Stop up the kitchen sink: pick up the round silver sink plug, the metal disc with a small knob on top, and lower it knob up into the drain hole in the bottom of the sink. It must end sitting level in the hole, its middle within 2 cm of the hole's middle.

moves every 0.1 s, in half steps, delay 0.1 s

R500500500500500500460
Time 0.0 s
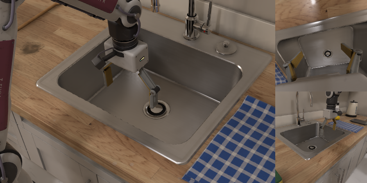C544 R482705458500600500420500561144

R505494504500500500460
R512486508500500500460
R532474518502502499500
R554466529503504497500
R580462541507506496460
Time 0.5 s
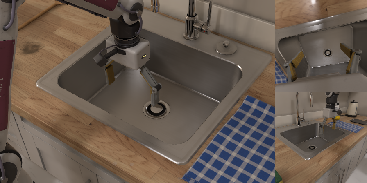C544 R485703460500600501421500561122

R598464548511506493460
R611466554514506489460
R614472557517504484460
R618474560520502483465
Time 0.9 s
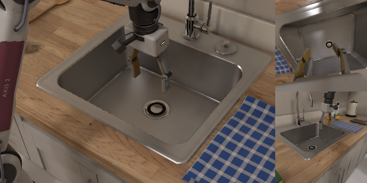C544 R501696468504600506423499564065

R617478562522502482500
R616480566523500480500
R615482570523500480500
R611482575523498480500
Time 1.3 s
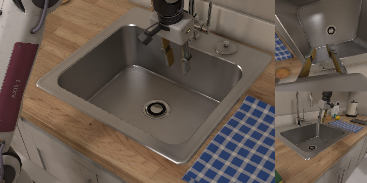C544 R520693478514597518423499564043

R608484578522496482500
R604486585520496483500
R598490592517496486500
R586498595512496489500
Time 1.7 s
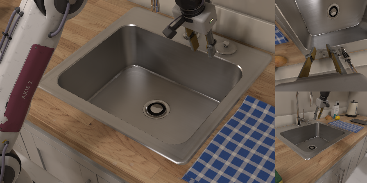C544 R538690491523593529422499563043

R572506593509494492500
R556514579
R540520560
R524520538
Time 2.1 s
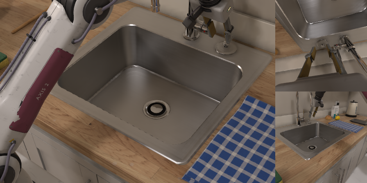C544 R550691506525591533420500561043

R513518520
R505510510
R503506505
R501502502500498500500
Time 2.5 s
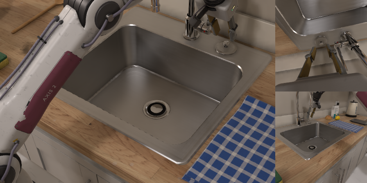C544 R553694509525591534420500560043

hold
hold
hold
R503512503
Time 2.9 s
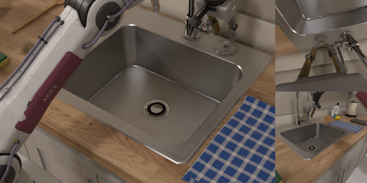C544 R553694510525591534420500560043

R505528510
R512546516
R515554521
R513552519
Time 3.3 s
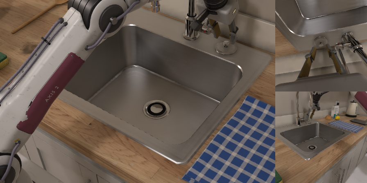C544 R554700512525591534420500560043

R510542516
R507528511
R504516507
hold
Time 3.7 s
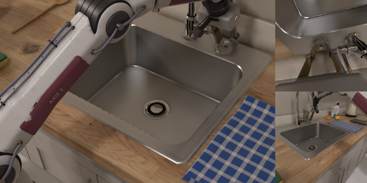C544 R556706514525591534420500560043

R501502502
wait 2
R500500500
hold
R500500500500500500460
R500500500500500500460
R500500500500500500460
hold
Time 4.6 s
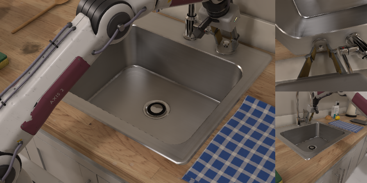C544 R556706514525591534420500560043

R500500500500500500460
hold
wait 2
R501494498
R499484496
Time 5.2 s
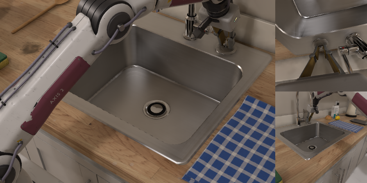C544 R556706514525591534420500560018

R500470479500502500500
R502460452500506500500
R495460425500512500500
R483472405500516500500
